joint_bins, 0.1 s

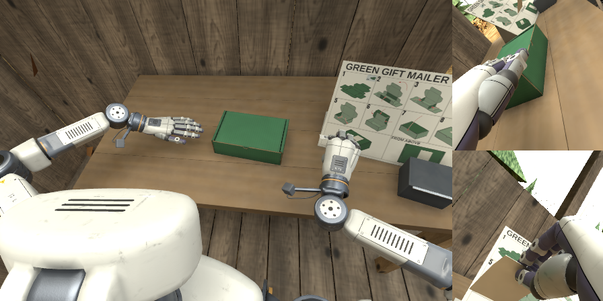R joints 78 76 -95 141 153 74 -79, 534 -271 992, 88 -8 -47, 47 -5 88, 0, tips 15 41 124, 21 51 126, 4 52 125, -12 49 121, -27 49 110. L joints 95 69 -103 101 142 -47 -68, 520 226 878, 9 -33 -94, -25 91 -34, 29, tips 55 -104 74, 27 -142 99, 4 -153 102, -18 -145 97, -40 -123 85. Torso joints 565. Base. Camera 62 -140 1533, 56 23 -80, 25 -96 -10

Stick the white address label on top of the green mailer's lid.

129 110 128 123 131 140 124 0 128 128 128 128 127 128 128 128 128 128 128 128 128 128 128 128 128 128 128 128 128 128 77 128 128 128 128 128 128 128 128 128 128 128 128 128 128 128 128 128 128 128
